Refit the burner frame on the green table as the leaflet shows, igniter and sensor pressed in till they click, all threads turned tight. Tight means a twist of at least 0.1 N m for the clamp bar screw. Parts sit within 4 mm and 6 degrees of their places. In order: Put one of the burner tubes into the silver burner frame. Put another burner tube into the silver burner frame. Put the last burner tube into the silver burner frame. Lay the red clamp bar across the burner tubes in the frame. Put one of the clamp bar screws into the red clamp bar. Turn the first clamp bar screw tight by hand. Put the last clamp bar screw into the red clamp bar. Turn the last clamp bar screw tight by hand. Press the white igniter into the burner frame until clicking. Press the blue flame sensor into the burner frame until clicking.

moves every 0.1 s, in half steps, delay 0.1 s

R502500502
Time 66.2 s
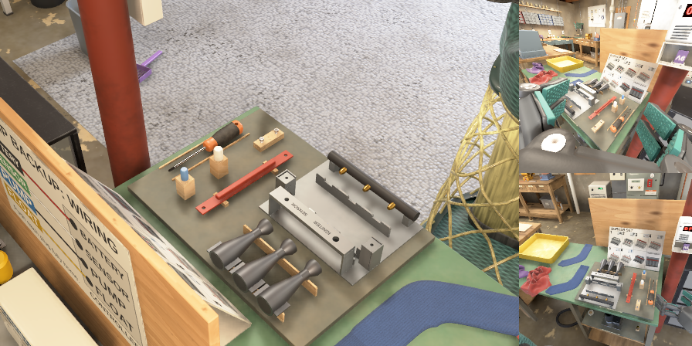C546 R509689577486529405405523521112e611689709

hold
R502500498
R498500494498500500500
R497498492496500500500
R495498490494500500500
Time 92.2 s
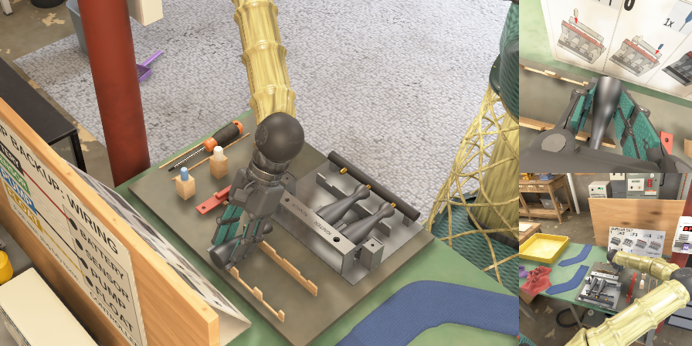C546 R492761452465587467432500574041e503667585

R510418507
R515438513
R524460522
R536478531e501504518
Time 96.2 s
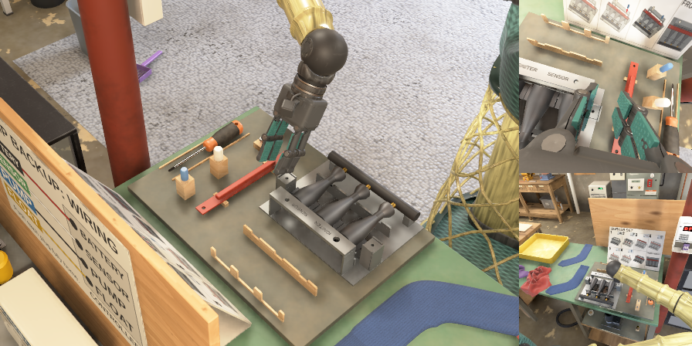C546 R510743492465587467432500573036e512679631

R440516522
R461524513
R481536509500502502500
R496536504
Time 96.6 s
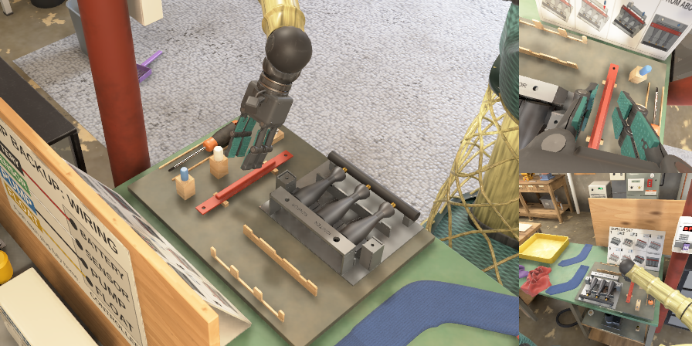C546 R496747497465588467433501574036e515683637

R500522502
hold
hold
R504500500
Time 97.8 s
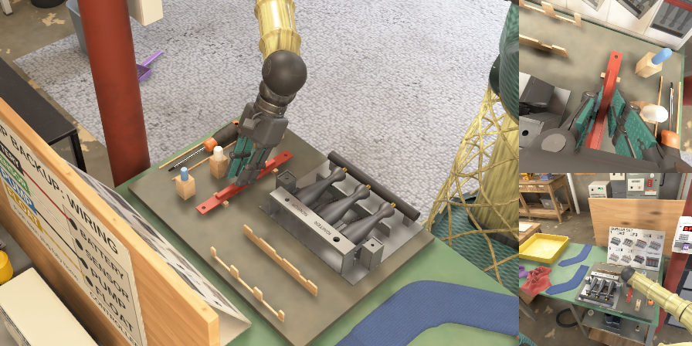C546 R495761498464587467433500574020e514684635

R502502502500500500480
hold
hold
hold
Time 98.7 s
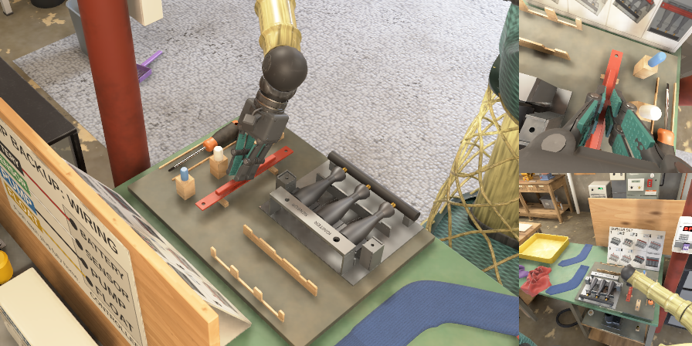C546 R495755498464587467432500574011e514684636

R517432489500486500500
R528460480500474500500
R540478473500458500500
R555490464500446502500
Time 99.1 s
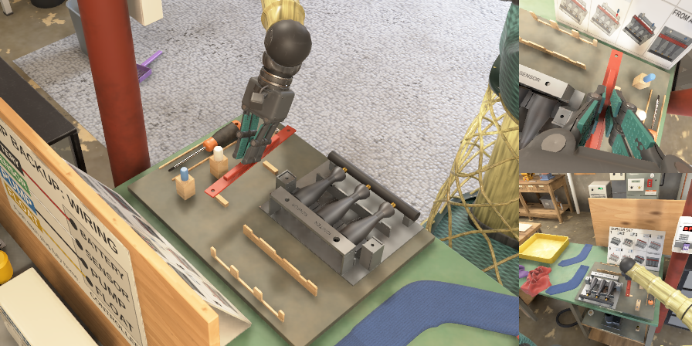C546 R500743494470588462422500562011e515683638

R565496459498438500500
R567500457498432500500
R567500457498432500500
R567500457500432498500e478470444
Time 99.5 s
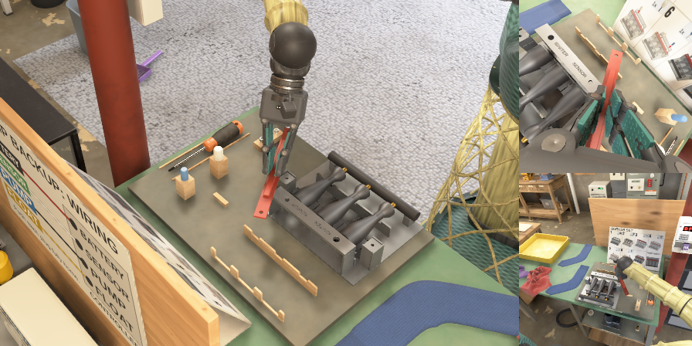C546 R513742485490587452402499519011e514681635

R567500457500432498500
R567500457498432500500
R567500459498434500500
R567500459500434500500
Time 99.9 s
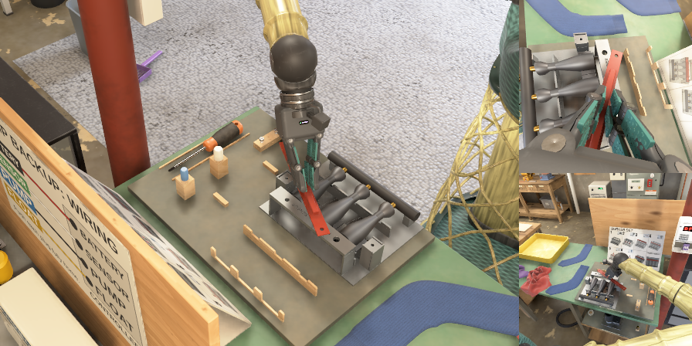C546 R528742475515587454405499468011e510675624

R563502461500436500500
R544512473500456500500
R523518488500478500500
R510514499498492498500
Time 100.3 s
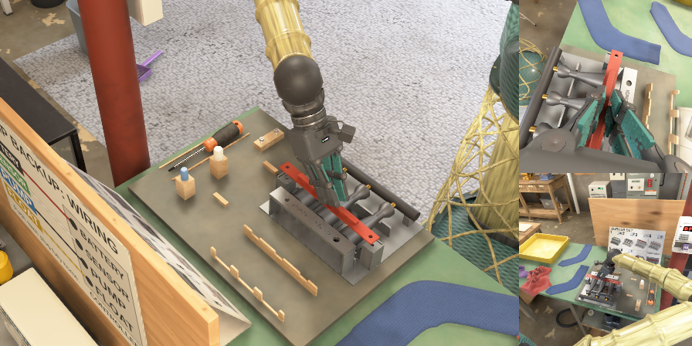C546 R539744468532588463425500434011e506668608

R504506500
R502502500500498500500
hold
hold
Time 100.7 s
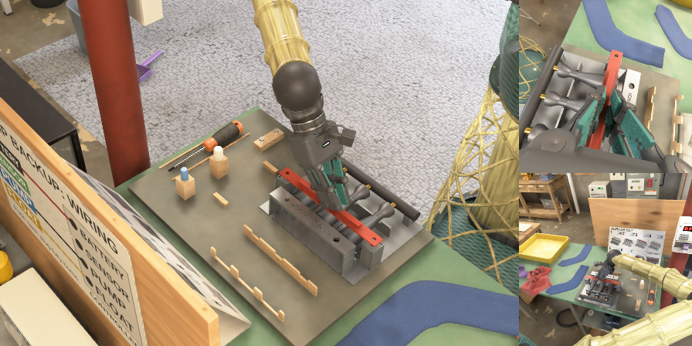C546 R539746467533587464427500432011e506669607

hold
R502508504504502504500
R502516506506502506500
R504512502
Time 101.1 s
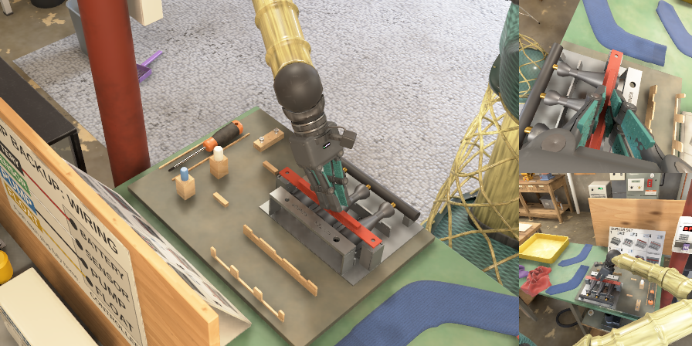C546 R539747468532588465426500433011e506668606

R506504498
R504504498498500500500
R502508500496500498500
R502506502496500498500
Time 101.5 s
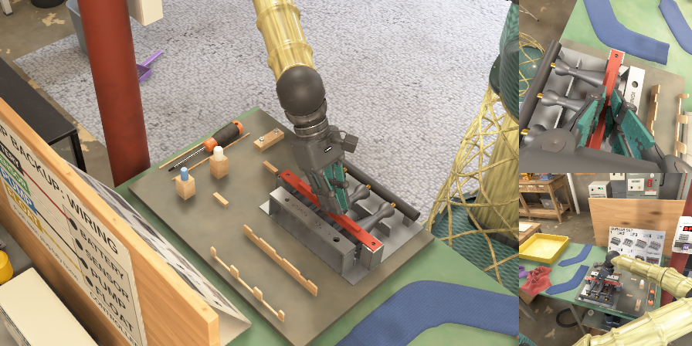C546 R540749468531588465426499433011e505668605

R502504502
hold
hold
R498502504
R496502504500502500500
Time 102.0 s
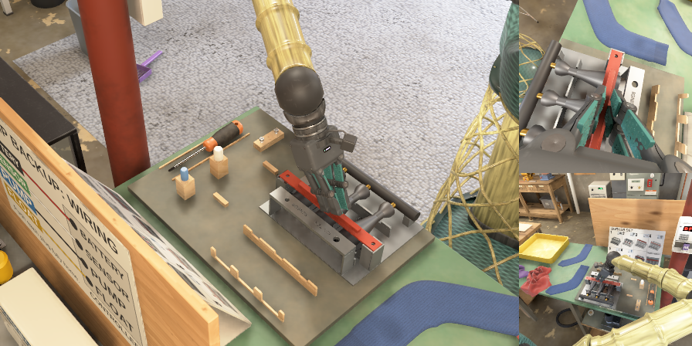C546 R540749468532588464426499433011e506669606

R498502506
R502500506500498500500
R502500506
R502500506500498500500
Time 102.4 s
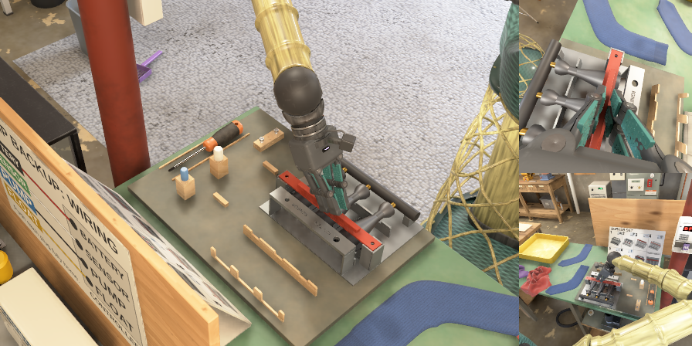C546 R539749468532587464426499432011e506669606

hold
R500500504502500500500
R502500502502502500500
R504500498
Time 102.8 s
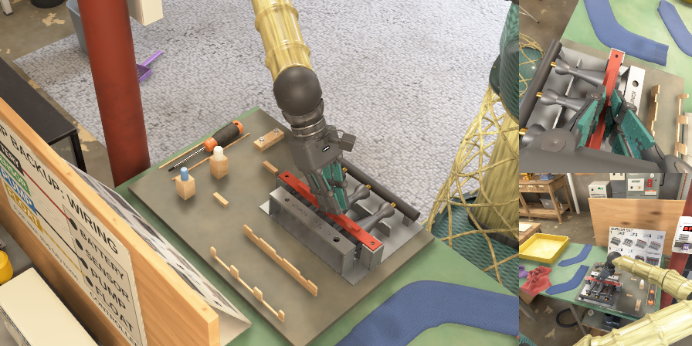C546 R539749468533587464427499432011e506669606

R504500498500500502500
R502500498500498500500
hold
R504500502500502502500
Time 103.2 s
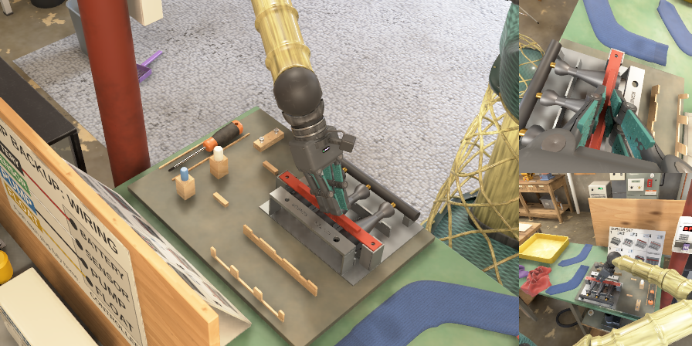C546 R539749468533587464427499432011e506669606

R506500504500504502500
hold
hold
R502500502502500500500
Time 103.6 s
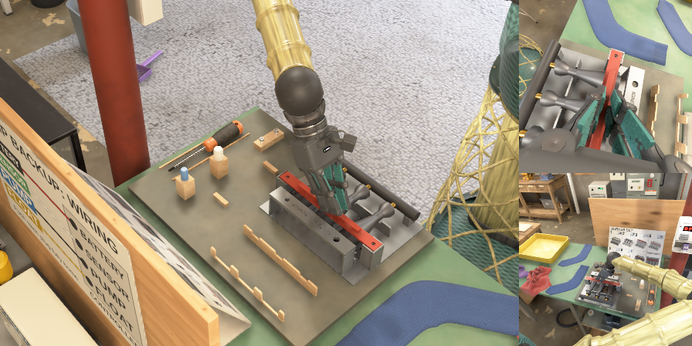C546 R540749468532587463426499433012e506669606

hold
hold
hold
R502502500500500500514
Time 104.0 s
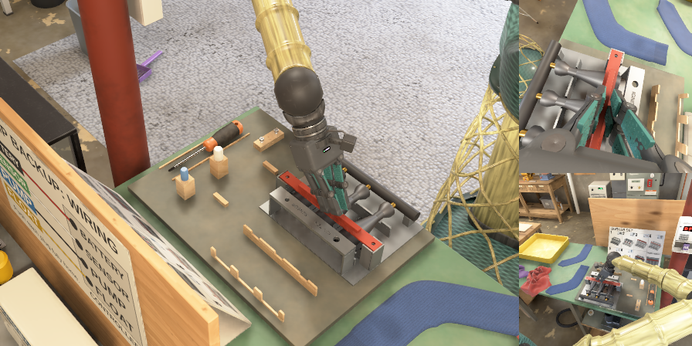C546 R540749468532587463426499433011e506669606

hold
hold
hold
R502486504
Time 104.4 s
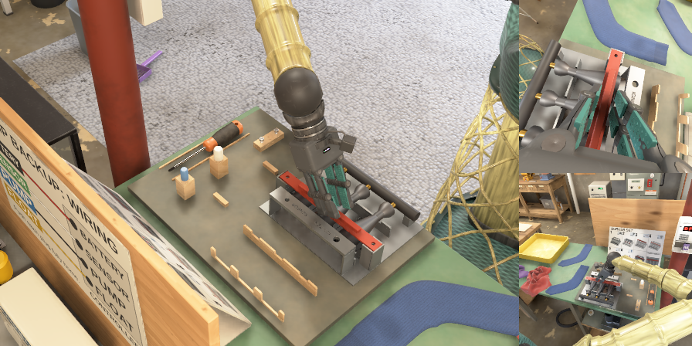C546 R540749468532587463426499433026e506669606

R499462508502498502500
R491458519504496504500
R481474535506496506500
R470492556507492509500
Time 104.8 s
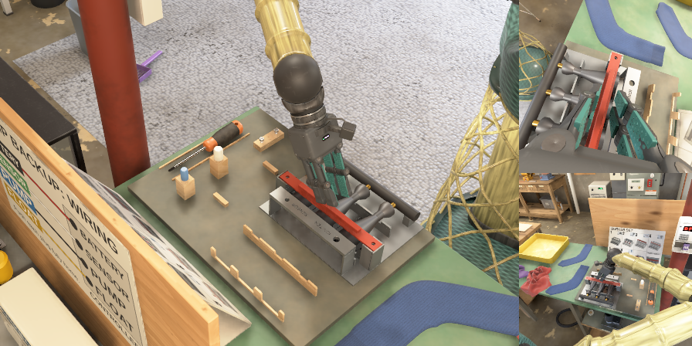C546 R538743471531589466427499431026e506668608

R458502575511488513500
R451506589513486517500
R449506590515486517500
R451506593515486517500
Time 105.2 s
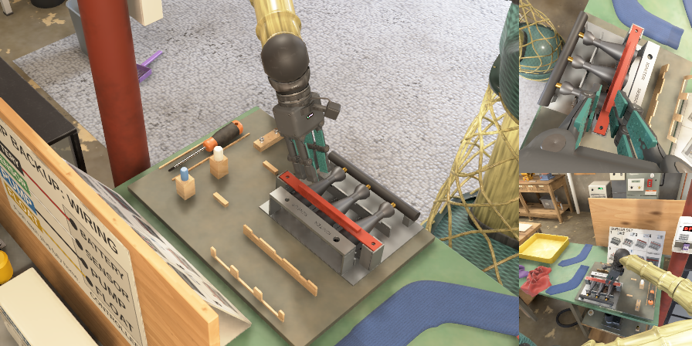C546 R528743487524594475434497425026e509672621

R449508590515486517500
R449508590515484517500
R449506592517484519500
R449506592517486519500
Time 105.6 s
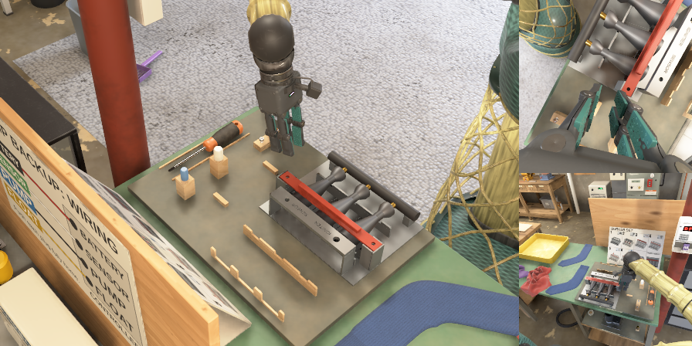C546 R517744507514598487443497418026e514680635

R449508590515486517500
R454514581513488515500
R465522564511490513500
R479534541509492511500
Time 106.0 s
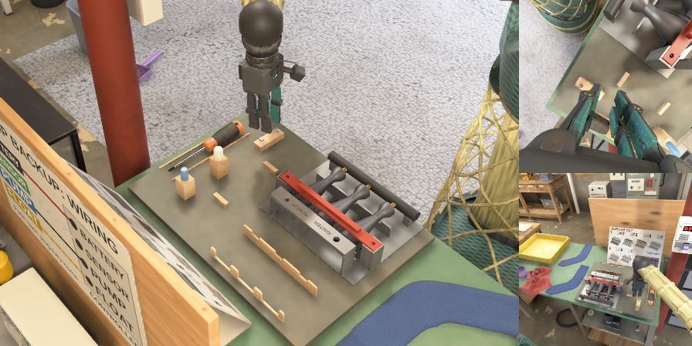C546 R506747526504600496451499413026e520691648

R491550519
R497548508
R502526504
R502508502
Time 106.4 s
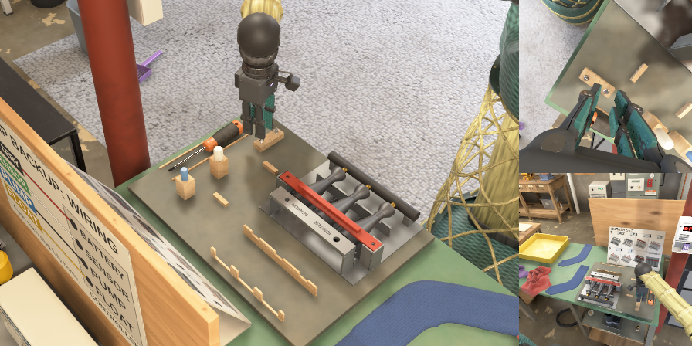C546 R503756530500600500453500412026e522694650

hold
hold
R502516504
R500532504
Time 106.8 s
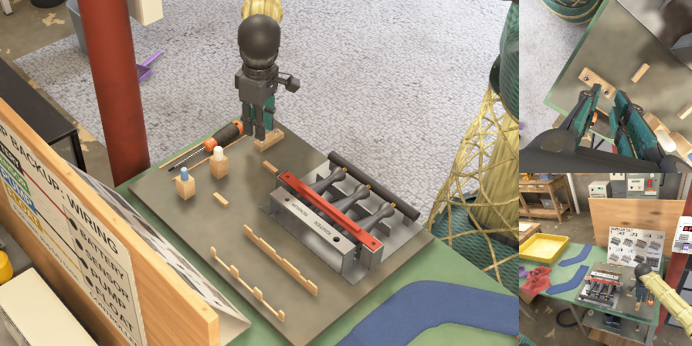C546 R503757530500600500453500412026e522694651

R500530504
R502518502
R504508502
hold
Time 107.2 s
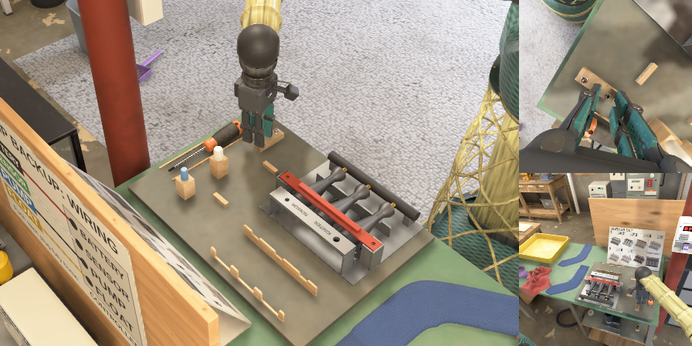C546 R503762530500600500453500412026e522694651

R502502500
R500502500502500500474
hold
hold
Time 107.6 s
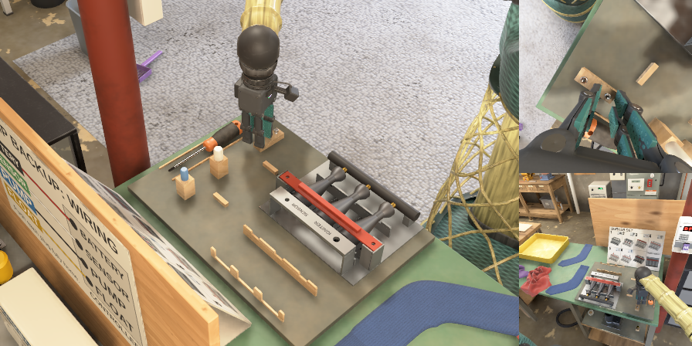C546 R503762530500600501453501412019e522694650

hold
hold
hold
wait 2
R504458502
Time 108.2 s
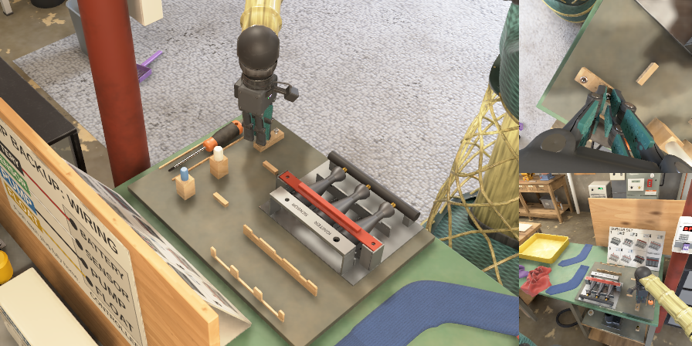C546 R503762530500600501453501412010e522694650

R504418498500498502500
R507418490500494500500
R510442479500486500500
R513464463500476500500
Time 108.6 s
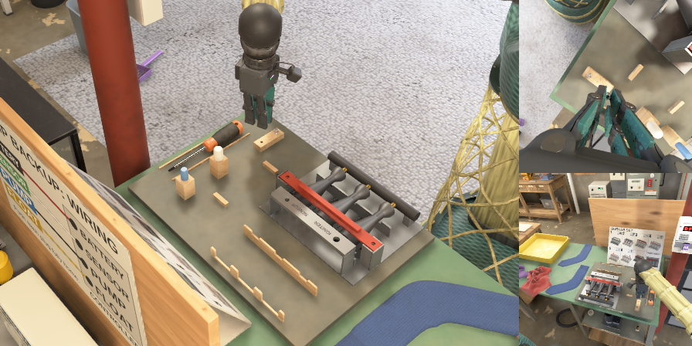C546 R504748529500600500457500410010e522693650

R518478447500466500500
R525488428500454500500
R531498412500446500500e453428398
R533502406498442498500e458432391
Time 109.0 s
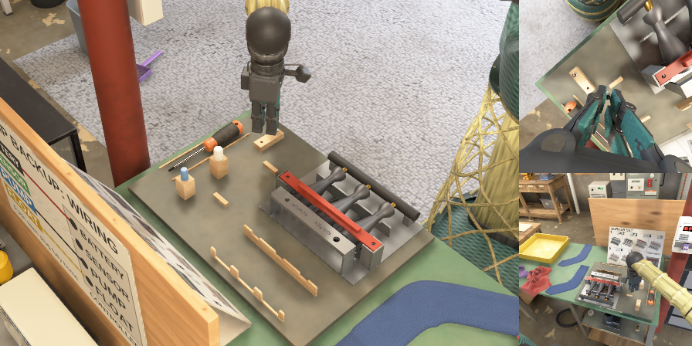C546 R508744515499600501485501401010e516683639

R534504400498438498500e461434381
R531502408498442500500
R528504422498450500500
R520512451498468500500
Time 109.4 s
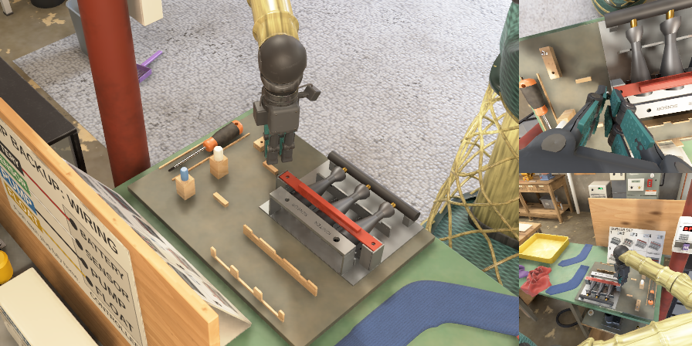C546 R514744494500600501528501404010e508670617

R507520481498486500500
R502516498
R502508500498498500500
R502502500
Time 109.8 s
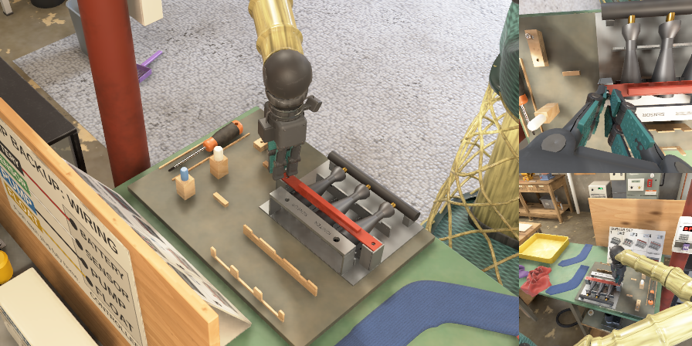C546 R516748490500600500539500408010e506667609

hold
hold
hold
R502506504498502502500
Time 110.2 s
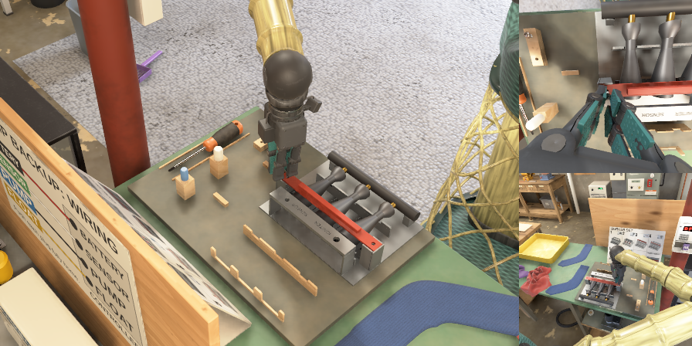C546 R516748490500600500539500408010e506667609

R500514504
R500518504
R502518502
hold
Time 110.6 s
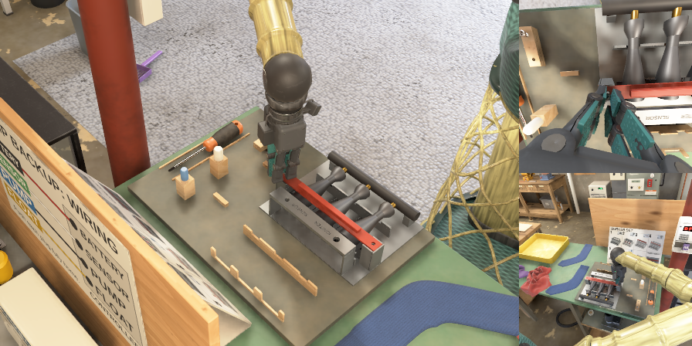C546 R516751490500600499538499408010e506668610

R502504502
hold
hold
R502504506500542500500
R499504510500584500500
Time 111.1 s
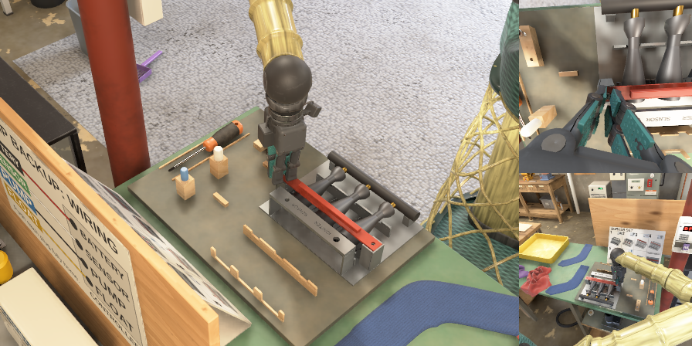C546 R516751490499600499538499408009e506668609

R501504510500598500500
R503504510500600500500
R505504510500600500500e499502492
R505504508500600500500e499500490
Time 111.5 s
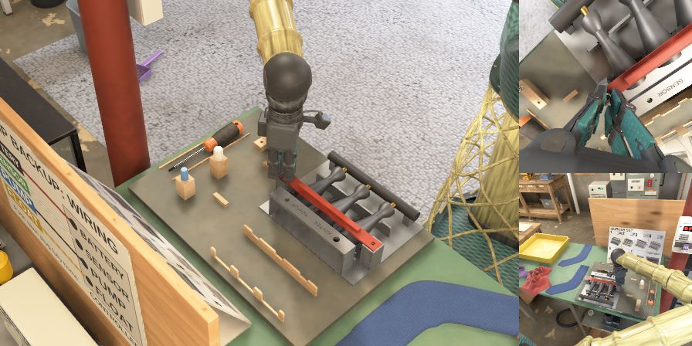C546 R516751492499600499470499404010e507668611

R507504509500600500500e497502486
R508504507502600500500
R510504505500600500500
R510504503500600502500
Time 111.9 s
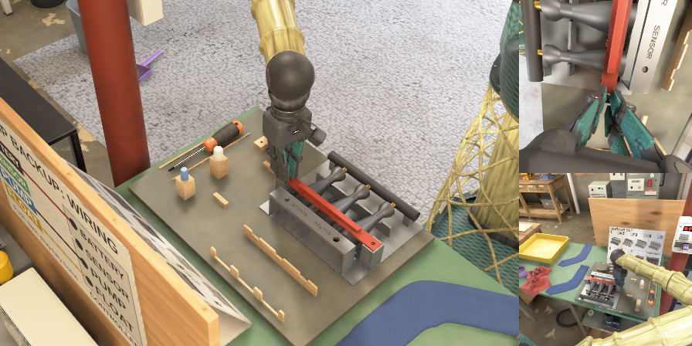C546 R517751493499600500413499451010e507669612

R510504501500598500500
R508504499500598500500
R508504499500600500500
R506504496500600500500e496500480
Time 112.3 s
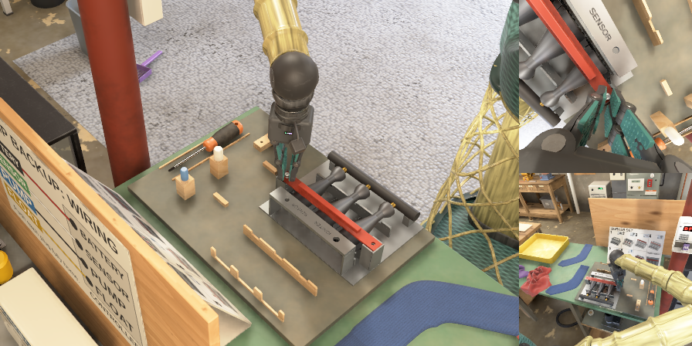C546 R519751494499600501403499524010e507668612

R506504494500600500500
R504504494500600500500
R503504492500598500500
R501504492500598502500
